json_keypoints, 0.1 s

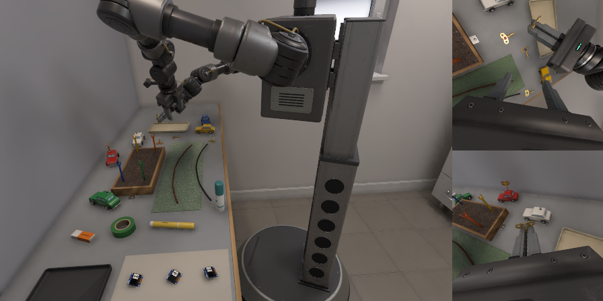R 636 -17 97, 49 67 -56, 81 -59 0, 5. L 523 29 161, 15 -43 -89, -20 -89 40, 64. Base. Camera -34 904 520, 32 -82 -48, -94 -34 -3
{"right": {"points": [577.9, -97.7, 164.6, 626.5, -10.0, 97.5, 646.4, -24.5, 97.4]}, "left": {"points": [504.4, 81.2, 267.4, 514.4, -8.5, 177.8, 531.2, 66.6, 144.0]}, "base": [0.0, 0.0, 0.000]}

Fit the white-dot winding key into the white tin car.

{"right": {"points": [596.2, -58.3, 164.5, 662.3, 16.6, 97.2, 676.2, 1.6, 97.3]}, "left": {"points": [535.3, 133.0, 267.9, 541.7, 48.6, 173.0, 572.6, 122.3, 146.8]}}
